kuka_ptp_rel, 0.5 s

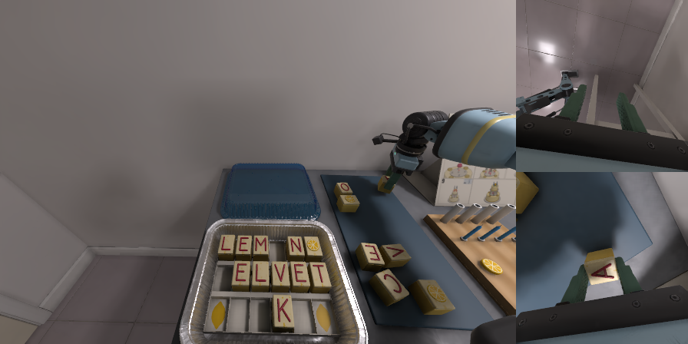R joints 133 58 -112 61 -79 82 129, 580 -543 58, 1 0 -100, 79 -62 0, 43. L joints 120 85 -69 131 103 -104 -54, 354 382 159, 1 -1 -100, 98 -19 1, 50. Torso joints 343. Base. Head -10 38. Camera 220 -16 455, 77 -14 -62, -18 -98 0

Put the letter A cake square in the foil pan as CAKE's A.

R: PTP_REL {A1 7.65, A2 4.72, A3 2.64, A4 17.39, A5 -2.56, A6 7.34, A7 -5.83}
R: GRIP(41.7)
L: PTP_REL {A1 -0.01, A2 -0.08, A3 -0.02, A4 -0.07, A5 -0.03, A6 -0.02, A7 0.01}
